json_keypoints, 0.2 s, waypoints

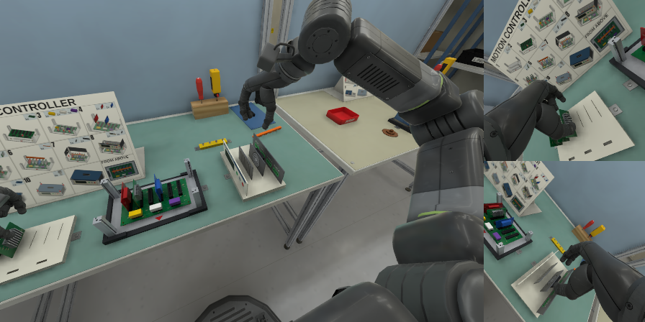R 441 -219 271, 0 0 -100, 94 34 0, 46, tips 15 16 124, 24 77 125, 6 78 125, -10 40 66, -21 40 60. L 481 387 98, 0 14 -99, -100 -1 0, 32, tips 15 -14 124, 15 -79 125, 6 -44 74, -10 -40 66, -21 -39 59. Base. Camera 97 -31 505, 65 -29 -70, -38 -92 2
{"right": {"points": [441.2, -218.9, 390.9, 410.5, -230.1, 270.8, 472.4, -207.5, 270.9], "thumb": [14.7, 16.4, 124.2], "index": [23.6, 77.1, 125.4], "middle": [6.2, 77.6, 125.3], "ring": [-9.8, 40.1, 66.2], "little": [-21.0, 39.5, 59.6]}, "left": {"points": [481.2, 369.4, 217.0, 455.0, 386.2, 98.2, 507.3, 386.8, 98.3], "thumb": [14.9, -14.1, 124.1], "index": [15.3, -78.9, 125.5], "middle": [5.7, -44.0, 74.4], "ring": [-9.7, -40.3, 66.3], "little": [-21.4, -38.7, 59.4]}, "base": [0.0, 0.0, 0.000]}

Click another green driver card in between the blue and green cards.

{"right": {"points": [441.0, -218.5, 391.1, 410.5, -229.8, 271.1, 472.2, -207.2, 271.2], "thumb": [14.7, 16.7, 124.2], "index": [23.6, 77.0, 125.4], "middle": [6.1, 77.8, 125.3], "ring": [-9.9, 40.1, 65.7], "little": [-20.8, 39.5, 59.8]}, "left": {"points": [478.1, 403.8, 202.9, 451.9, 420.9, 84.1, 504.5, 421.4, 84.2], "thumb": [15.0, -13.9, 124.1], "index": [15.3, -78.2, 125.5], "middle": [5.7, -44.0, 74.5], "ring": [-9.7, -40.5, 66.3], "little": [-21.2, -38.6, 59.3]}, "base": [0.0, 0.1, 0.000]}
